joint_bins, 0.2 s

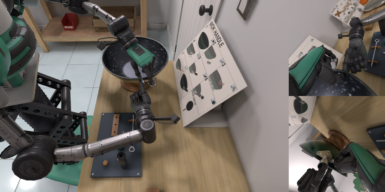R joints 12 27 -3 85 105 -83 92, 462 -148 136, 9 90 43, 8 42 -90, 0, tips 15 48 122, 17 55 125, 7 44 73, -10 42 66, -22 40 59. L joints 69 19 -78 94 56 -46 15, 477 -151 157, 11 -20 -97, -47 85 -23, 27, tips 14 -19 124, 15 -77 125, 6 -45 63, -10 -43 56, -22 -41 51. Torso joints 304. Base. Camera 341 -603 646, 17 60 -78, 96 -29 -1

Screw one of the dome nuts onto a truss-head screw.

128 128 128 128 128 128 128 0 126 121 130 126 134 130 128 128 128 128 128 128 128 128 128 128 128 128 128 128 128 128 33 128 128 128 128 128 128 128 128 128 128 128 128 128 128 128 128 128 128 128
